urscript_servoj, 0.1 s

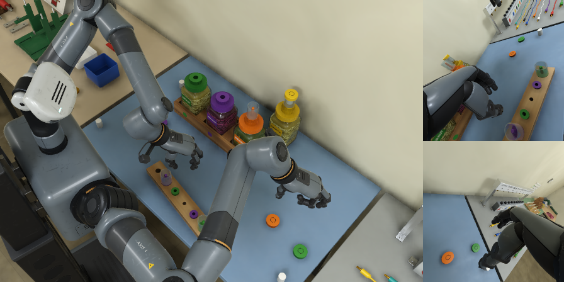R joints 131 113 -121 129 72 -85 82, 499 -420 251, -1 0 -100, 71 -70 -1, 85, tips 17 -4 124, 28 97 125, 6 98 124, -13 40 66. L joints 123 42 -91 123 -101 59 -94, 347 -107 146, 1 0 -100, -87 49 -1, 36, tips 17 -21 123, 26 -73 125, 6 -72 125, -13 -40 67. Torso joints 549. Base. Camera -1 -706 1207, 35 47 -81, 81 -58 1
servoj([2.2890, 1.9671, -2.1070, 2.2451, 1.2486, -1.4849, 1.4243]) # right
rq_move(29) # right
set_thumb([0.017, -0.004, 0.124]) # right
set_index([0.028, 0.097, 0.125]) # right
set_middle([0.006, 0.098, 0.124]) # right
set_ring([-0.013, 0.040, 0.066]) # right
servoj([2.1420, 0.7322, -1.5910, 2.1428, -1.7634, 1.0329, -1.6343]) # left
rq_move(161) # left
set_thumb([0.017, -0.021, 0.123]) # left
set_index([0.026, -0.073, 0.125]) # left
set_middle([0.006, -0.072, 0.125]) # left
set_ring([-0.013, -0.040, 0.067]) # left
set_torso([0.549])
set_base([0.000, 0.000, 0.0000])

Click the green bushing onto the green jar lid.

servoj([2.2892, 1.9688, -2.1068, 2.2458, 1.2480, -1.4850, 1.4237]) # right
servoj([2.1273, 0.6552, -1.6292, 2.2171, -1.8947, 0.9923, -1.5099]) # left
rq_move(159) # left
set_thumb([0.017, -0.020, 0.124]) # left
set_middle([0.006, -0.073, 0.125]) # left
set_ring([-0.013, -0.040, 0.066]) # left
set_base([0.000, 0.000, -0.0004])
